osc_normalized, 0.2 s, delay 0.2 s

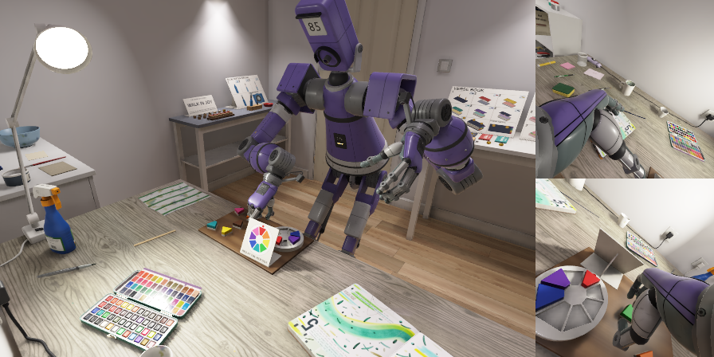R 497 -22 796, 0 -8 -100, 100 1 0, 25, tips 16 19 107, 16 75 107, 6 43 74, -10 40 66. L 483 324 1058, 47 -62 -62, -69 -70 18, 96, tips 15 12 123, 21 -106 124, 4 -106 125, -13 -107 122. Base. Camera 1134 571 1342, -69 -61 -40, -66 75 -1

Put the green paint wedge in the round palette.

[0.010, -0.018, -0.053, 0.000, 0.000, 0.000, 0.47, 0.000, 0.000, 0.000, 0.000, 0.000, 0.000, 0.000, 0.000, 0.000, 0.000, 0.000, 0.000, 0.000, 0.000, 0.000, 0.000, 0.000, 0.000, -1.00, 0.000, 0.000, 0.000, 0.000, 0.000, 0.000, 0.000, 0.000, 0.000, 0.000, 0.000, 0.000, 0.000, 0.000, 0.000]
